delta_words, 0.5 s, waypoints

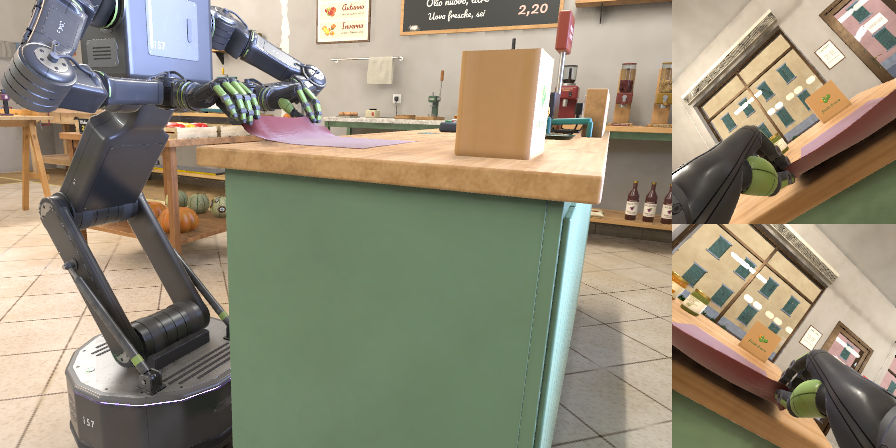R -179 26 1035, 65 67 -35, 58 -74 -34, 0, tips 18 48 123, 20 63 124, 3 52 127, -13 53 122, -28 54 110. L -60 25 1258, 65 68 -36, -59 74 33, 0, tips 15 -39 126, 21 -50 126, 4 -51 127, -12 -47 122, -28 -49 109. Camera 948, 1 23 97, 100 -2 0

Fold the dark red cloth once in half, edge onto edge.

R right 5 up 9 near 3 tipaway 3 tipleft 5t499509496i500497499m501493496r500500500l500500500 L right 6 up 9 near 3 tipaway 3 tipleft 5t501481493i499510496m500506497r500499500l500500500
